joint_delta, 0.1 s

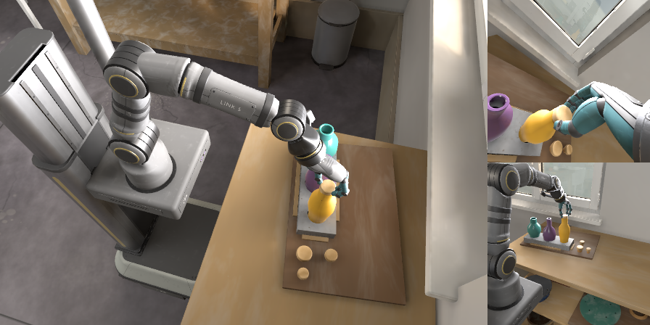R joints -2 10 -1 98 -16 36 27, 555 -6 211, 3 1 -100, 96 -27 2, 26, tips 14 19 104, 16 58 105, 3 57 105. Torso joints 467. Base. Camera 498 -413 925, -18 50 -85, 96 28 -4

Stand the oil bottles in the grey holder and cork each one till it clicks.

R497511497518491477513485t503531488i500478492m501490496
